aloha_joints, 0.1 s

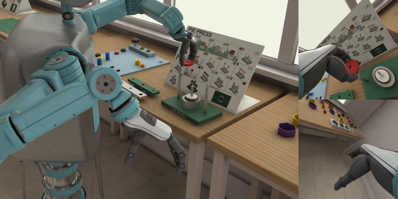R joints 114 128 -78 140 -95 80 -151, 270 -479 222, 0 0 -100, 96 -29 0, 96, tips 15 -12 123, 21 106 124, 4 106 125. L joints 113 39 -99 110 66 -101 111, 526 223 198, 1 1 -100, -72 -69 -1, 48, tips 16 -13 124, 24 -75 125, 6 -76 125. Torso joints 284. Base. Camera 153 -1137 710, 14 89 -44, 99 -15 1
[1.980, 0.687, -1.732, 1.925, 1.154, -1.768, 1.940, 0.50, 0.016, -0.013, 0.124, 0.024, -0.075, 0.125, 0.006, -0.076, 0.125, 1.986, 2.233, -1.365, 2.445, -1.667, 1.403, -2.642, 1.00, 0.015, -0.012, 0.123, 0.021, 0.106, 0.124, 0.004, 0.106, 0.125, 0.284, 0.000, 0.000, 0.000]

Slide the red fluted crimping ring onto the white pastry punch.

[1.956, 0.540, -1.740, 1.851, 1.163, -1.775, 2.013, 0.34, 0.017, -0.033, 0.121, 0.023, -0.066, 0.123, 0.006, -0.068, 0.123, 1.988, 2.233, -1.358, 2.445, -1.661, 1.407, -2.643, 1.00, 0.015, -0.012, 0.123, 0.021, 0.106, 0.124, 0.004, 0.106, 0.125, 0.283, 0.000, 0.000, 0.000]
